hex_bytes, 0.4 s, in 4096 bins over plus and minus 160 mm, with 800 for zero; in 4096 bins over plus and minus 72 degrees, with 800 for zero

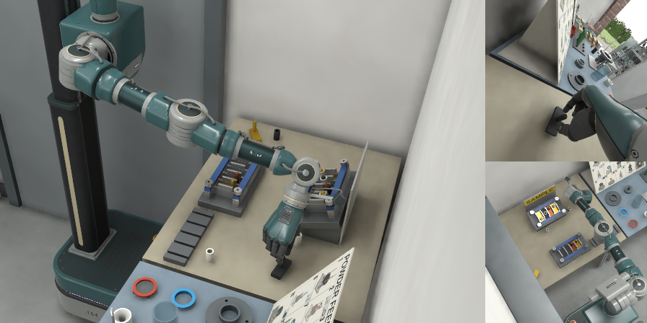R 162 1116 1021, 1 100 -1, -52 0 -85, 11, tips 15 29 125, 15 66 126, 6 43 74, -10 40 66, -21 39 59. Base. Camera 1170, 3 63 78, 100 -5 0

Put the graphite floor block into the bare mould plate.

7FF805800800800800F7680084C80080F7B2802800800800800800800800800800800800800
